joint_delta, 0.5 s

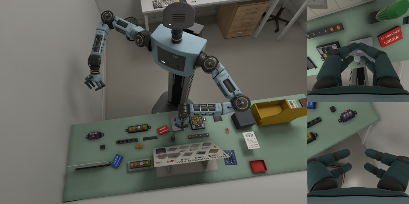R joints 26 102 -40 117 84 -39 106, 483 -420 1041, 57 9 -82, 16 -99 1, 28, tips 19 -22 109, 19 22 109, -19 22 109, -19 -22 109. L joints 57 66 -77 128 -115 85 -4, 369 233 936, 5 4 -100, 42 -91 -2, 0, tips 19 6 130, 19 -7 130, -19 -17 131, -19 14 131. Torso joints 776. Base. Camera 761 325 2055, -36 -28 -89, -52 85 -6

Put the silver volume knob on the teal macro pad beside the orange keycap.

R500501499500502502499501t500500500i500501500m500500500r500500500 L534242431404311510415500t500498499i500503498m500505498r500495498 B500500500
